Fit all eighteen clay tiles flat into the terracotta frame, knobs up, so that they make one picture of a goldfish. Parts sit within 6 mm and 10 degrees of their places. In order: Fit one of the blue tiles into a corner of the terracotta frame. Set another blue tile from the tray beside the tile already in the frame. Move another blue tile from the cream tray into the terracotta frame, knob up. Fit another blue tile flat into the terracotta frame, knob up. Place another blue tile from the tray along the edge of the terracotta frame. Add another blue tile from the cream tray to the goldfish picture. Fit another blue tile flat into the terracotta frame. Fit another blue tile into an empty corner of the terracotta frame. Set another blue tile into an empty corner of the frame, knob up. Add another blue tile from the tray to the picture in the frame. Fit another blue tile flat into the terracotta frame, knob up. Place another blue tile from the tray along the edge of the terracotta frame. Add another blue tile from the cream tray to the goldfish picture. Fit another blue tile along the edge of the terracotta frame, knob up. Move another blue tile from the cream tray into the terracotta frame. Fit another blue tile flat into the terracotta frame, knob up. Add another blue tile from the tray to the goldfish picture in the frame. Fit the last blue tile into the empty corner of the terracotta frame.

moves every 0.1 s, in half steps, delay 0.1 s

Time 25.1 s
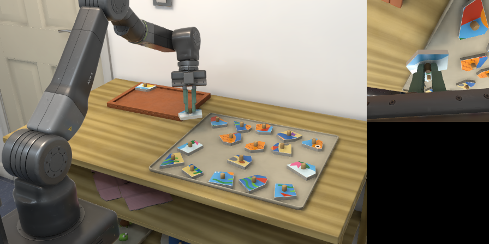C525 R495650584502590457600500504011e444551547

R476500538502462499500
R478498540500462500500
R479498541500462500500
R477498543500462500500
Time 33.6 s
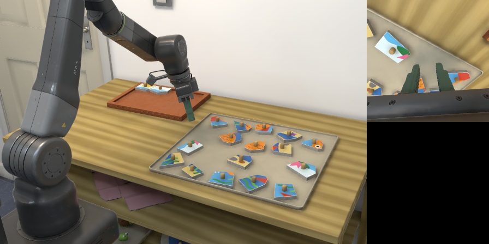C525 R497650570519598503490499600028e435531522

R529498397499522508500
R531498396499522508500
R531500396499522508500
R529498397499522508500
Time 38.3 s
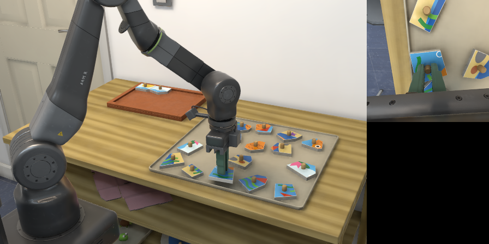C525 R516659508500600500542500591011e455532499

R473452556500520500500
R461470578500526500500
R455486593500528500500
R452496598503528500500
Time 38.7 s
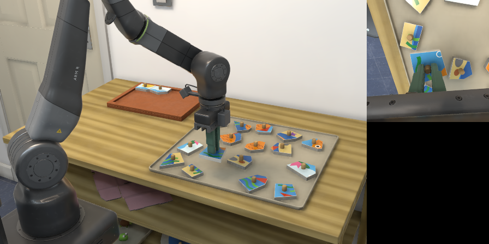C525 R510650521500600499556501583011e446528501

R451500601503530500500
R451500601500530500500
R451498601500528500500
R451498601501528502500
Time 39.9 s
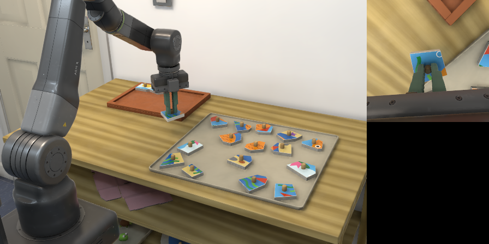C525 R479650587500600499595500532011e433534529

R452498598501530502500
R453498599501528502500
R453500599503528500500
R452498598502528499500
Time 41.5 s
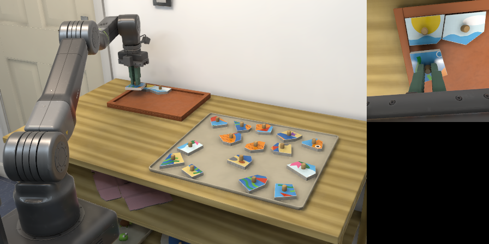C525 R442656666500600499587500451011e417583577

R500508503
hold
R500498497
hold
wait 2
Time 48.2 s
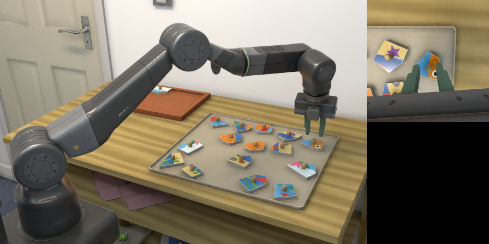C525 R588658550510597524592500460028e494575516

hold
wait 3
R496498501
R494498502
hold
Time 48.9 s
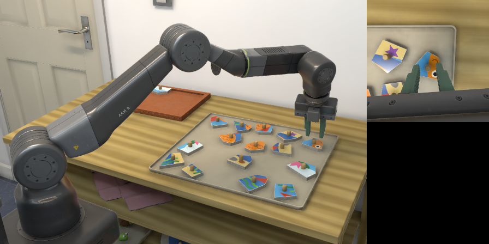C525 R588658550510597524592500460028e494576516

R497496500
hold
R499498498
R500508497
R499520496
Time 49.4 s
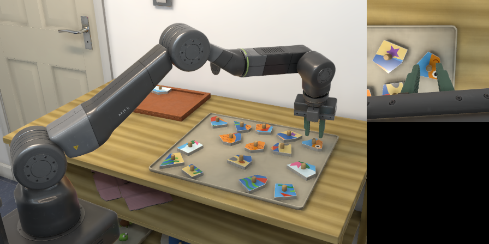C525 R588659550510597524592500460028e494575516

R498522497
R497516500
R497508500
hold
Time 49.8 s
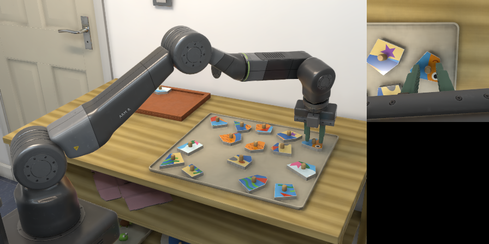C525 R588663550510597524592500460028e495577516

hold
R499496498500500500479
hold
R497498500
hold
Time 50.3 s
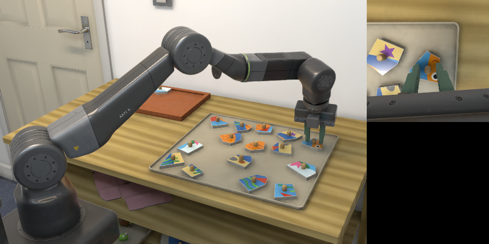C525 R588663550510597524592500460025e495578516

hold
hold
R497498500502500499496
hold
hold
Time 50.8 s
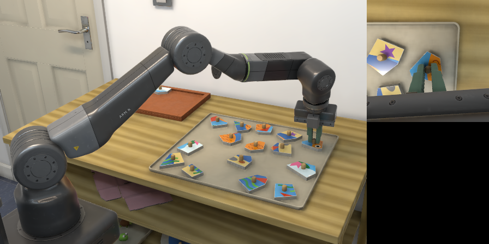C525 R588663550510597524592500460011e495577516

hold
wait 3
R497480500
R496460501
R486444508499504498500
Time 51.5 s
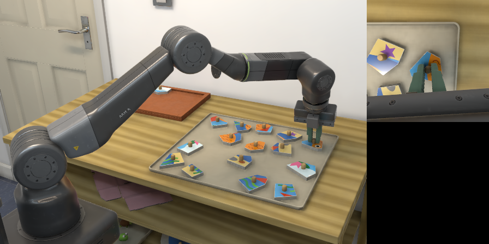C525 R588662550510596524592500460011e495577516

R473442521500510500500
R452452539500514500500
R433470554500518500500
R420486564500520500500
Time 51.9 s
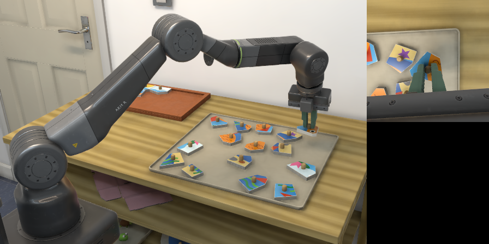C525 R583651555512596523589500454011e489568518

R416494567500520500500
R414498569500518500500
R414498571500518500500
R415498570500518500500
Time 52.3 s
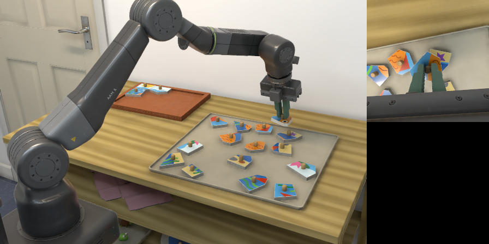C525 R565650569515596521581500442011e476557524

R414498569501520502500
R414496569501520502500
R412496570500518500500
R414498572500518500500
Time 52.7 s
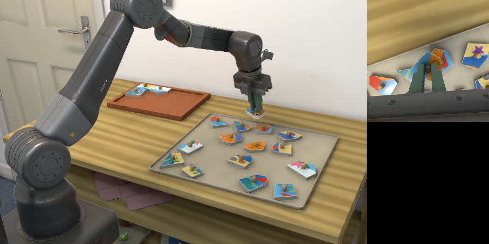C525 R547650584518597519572500430011e465552531

R415500570500520500500
R415498570500520500500
R414498569500518500500
R416498567500518500500
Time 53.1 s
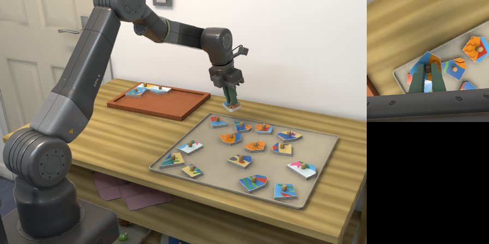C525 R529650600521597516561500421011e454549538

R416498567501520502500
R414498569503520500500
R415498570502520499500
R415498570500518500500
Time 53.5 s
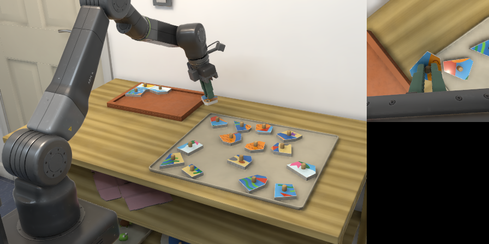C525 R511650615523596513549500413011e444550545

R417500569500518500500
R416498567500520500500
R416498567501520502500
R417498569501518502500
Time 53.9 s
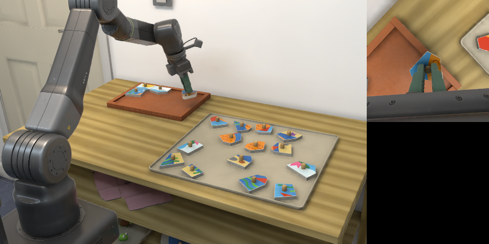C525 R493650630525596509536500407011e435554554

R417500569500518500500
R417500569502520499500
R416498567502520499500
R420500564501518502500
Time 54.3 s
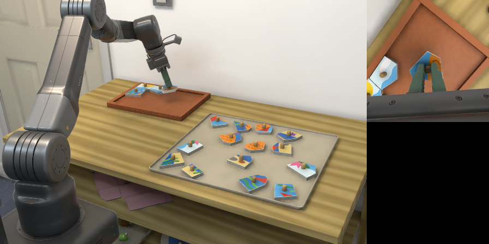C525 R474650646526596506521500402011e425561563

R428506558501518502500
R444520546500518500500
R457530533500516500500
R476528518500510500500
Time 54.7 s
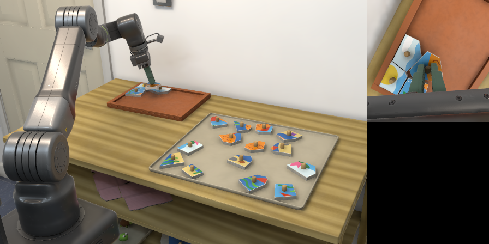C525 R459652659526596502507500400011e418572572

R489520509
R498508501503502500500
hold
R502496496500500500500
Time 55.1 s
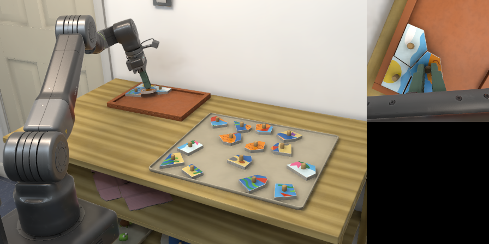C525 R455657662527596501502500400011e416578575

hold
hold
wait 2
R502498496
hold
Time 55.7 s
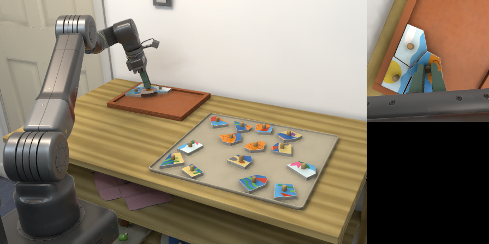C525 R456657662527596501502500400011e416578575

R502498496
hold
hold
R502500496
R501504494
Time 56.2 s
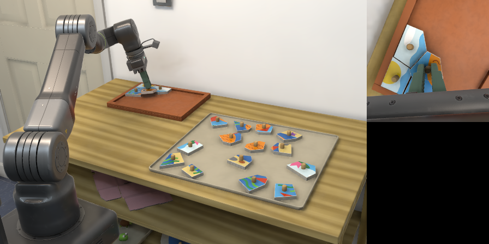C525 R456657661527596501502500400011e416578575

R499510496
R499514498
R500514500
R502510499
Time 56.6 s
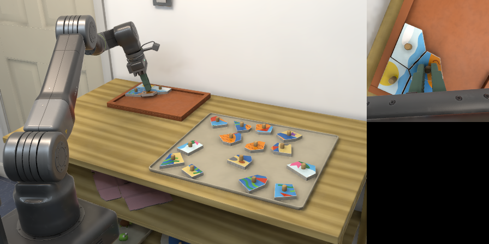C525 R456660661527596501502500400011e416578575

R502504499
hold
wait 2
R500498497500500500517
hold
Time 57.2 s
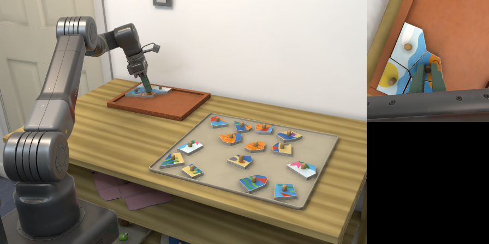C525 R456661661527596501502500400011e416579575

hold
hold
hold
hold
R500490497
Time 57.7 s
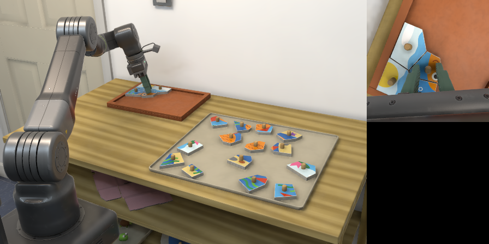C525 R456661661527596501502500400028e416579575

R500474497
R505458491501498502500
R514448479499492506500
R531452458500486510500
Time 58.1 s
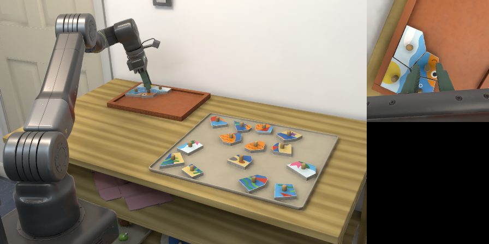C525 R457655660526597501504500400028e416577574

R546470439500480513500
R560486424498478514500
R565496414495476514500
R568498412495476514500
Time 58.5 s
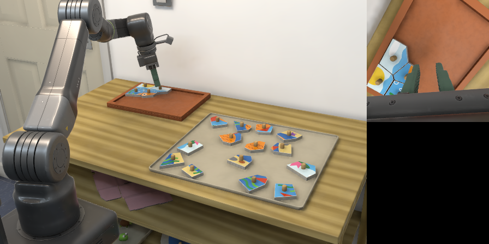C525 R467650647516599503519500402028e423564565

R567498410495476514500
R569498409495476514500
R569496409495478514500
R569496412494478512500
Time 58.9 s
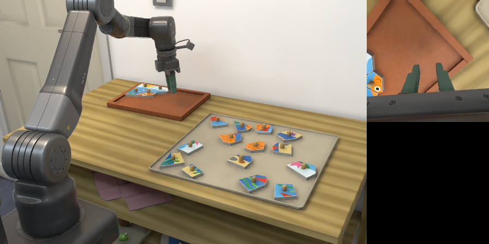C525 R482650628506600502536500407028e433555555

R569498412494476512500
R568498412491476512500
R567500410491476512500
R566500412491476512500
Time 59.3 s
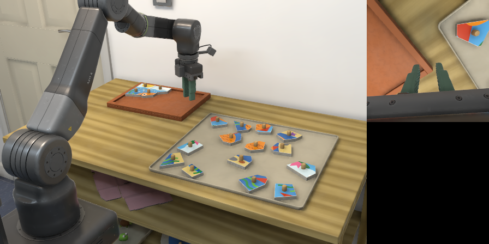C525 R497650609496600497552500415028e443551547

R567498410491476512500
R568498412490478510500
R568498412490478510500
R566498412490476510500
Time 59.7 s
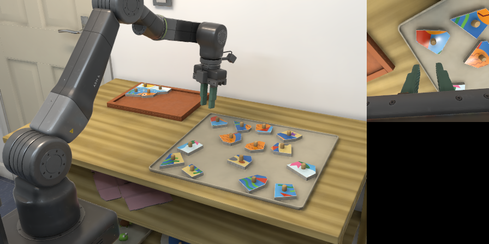C525 R512650590489599490566500425028e454552541

R566498412489476509500
R567498413488476507500
R567500413489476509500
R567500413489476509500
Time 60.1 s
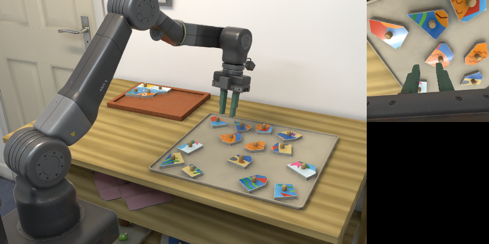C525 R527650571485597480579500438028e464555537

R566498412488476507500
R566498412486476505500
R567498413488478504500
R567500413488478504500
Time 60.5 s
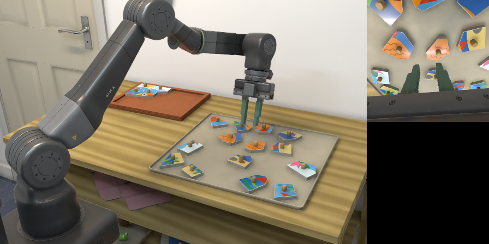C525 R541650552484594469588500453028e473560532

R566498412486476505500
R566498412485476504500
R566498412485476504500
R564500416487476503500
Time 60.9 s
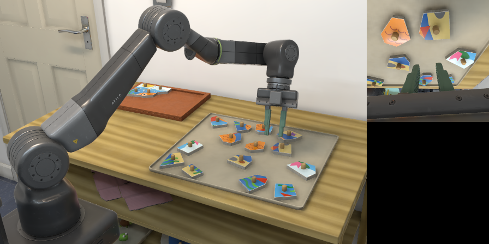C525 R556650533486589457595500469028e482566527

R560502421486476501500
R550510431486478501500
R538524448487478500500
R524528466490482500500
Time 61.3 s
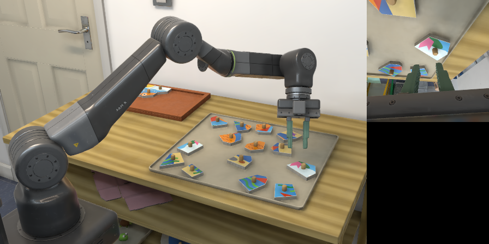C525 R569652517493584447599500486028e490572522

R511522481494490499500
R504514492497496500500
hold
hold
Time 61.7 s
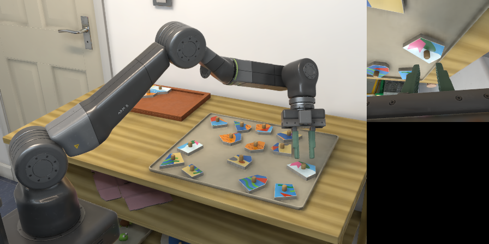C525 R572657514496582443600500493028e492575522

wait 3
R496498501
hold
R496498501
hold
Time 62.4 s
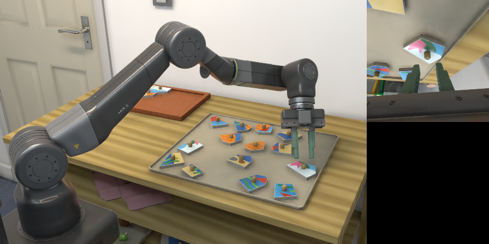C525 R572656514496582443600500493028e492575522

hold
R499512498
R499526498
R499528498
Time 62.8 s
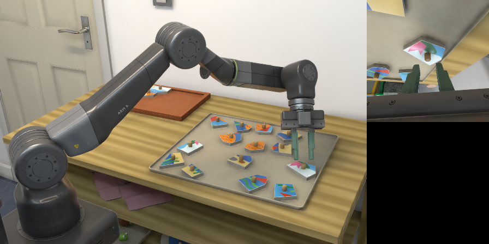C525 R572658514496582443600499493028e492576522

R497520500
R497510500
hold
hold
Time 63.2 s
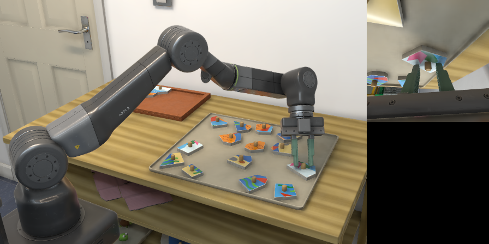C525 R572663514496582443600500493028e493578522

R497498500499500498479
hold
hold
hold
hold
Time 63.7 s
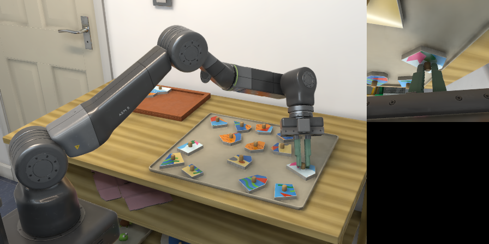C525 R572663514497582443600499493011e493578523

hold
R499496498502500499496
hold
R497498500500500500500
hold
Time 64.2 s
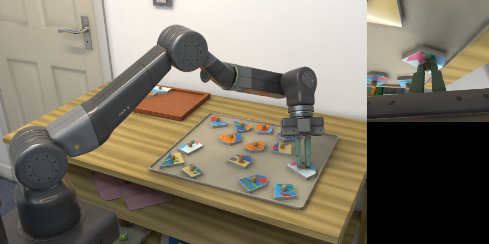C525 R572663514497582443600499493011e493578522

hold
R499480498
R496460501
R485444509500510500500
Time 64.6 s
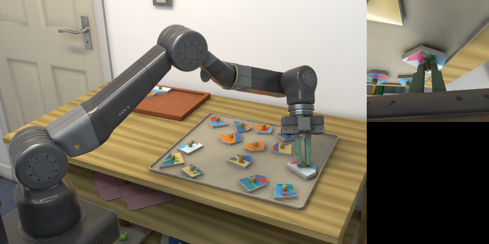C525 R572660514497582443600499493011e493578522

R470444520500520500500
R450456536500528500500
R432474550500534500500
R420488557500536500500
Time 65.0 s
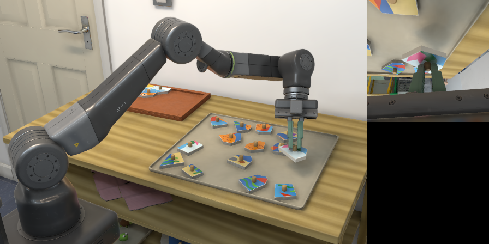C525 R564650520488582444597499477011e489573523

R417496559500538500500
R415498560501538502500
R417500559501538502500
R420498557500538500500
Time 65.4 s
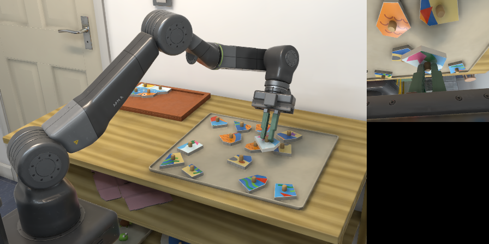C525 R547650533473582450587499451011e484569528

R424498556500538500500
R429498555501538502500
R430498554501538502500
R433498554500538500500
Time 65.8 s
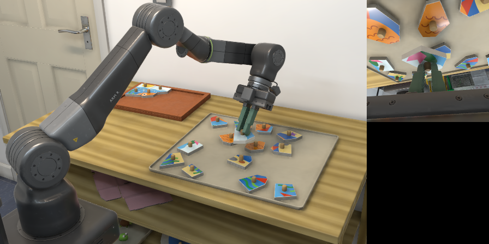C525 R531650545460582459571499429011e478565531

R437498556500538500500
R443498557501538502500
R446498557501538502500
R450500559502538499500
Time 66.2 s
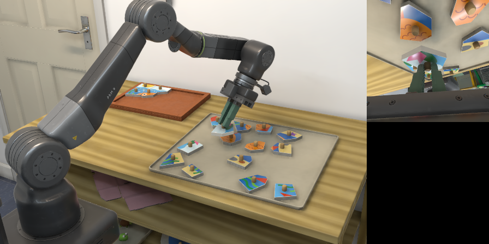C525 R518650557450582472548499412011e474562533

R452498559502538499500
R455498563500538500500
R459498565500538500500
R462498569500538500500
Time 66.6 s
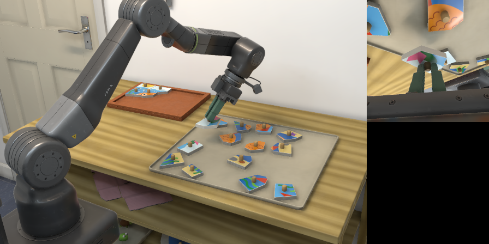C525 R509650570445582486522498402011e470559535

R465498570503538500500
R467498576503538500500
R469496577502538499500
R471498580500538500500
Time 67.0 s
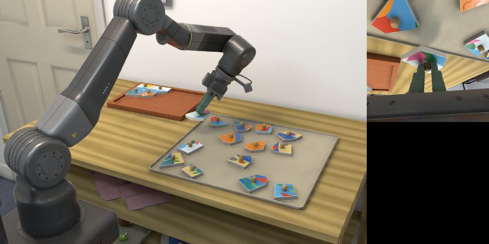C525 R502650586443582503493499400011e467558537

R473498584500538500500
R474498588502536499500
R474498591502536499500
R475498595500538500500
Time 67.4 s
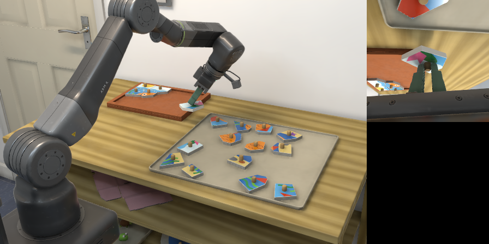C525 R496650605446582518466499406011e463558541

R474498598500538500500
R474498601502538499500
R475498602502538499500
R475498605502538499500
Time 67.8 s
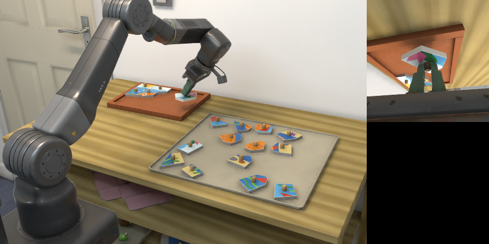C525 R491650627453582532441498419011e458560547

R475498608502538499500
R474502604502538499500
R475506595502536499500
R479518577502534499500
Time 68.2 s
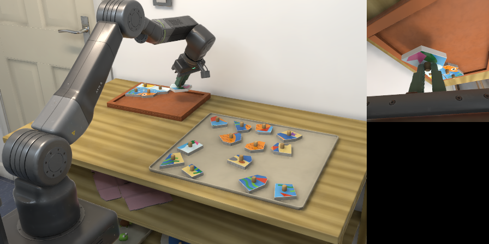C525 R485650650464582544421499439011e452565555

R484528558502530499500
R493526533502522499500
R497518515500512500500
R500508503
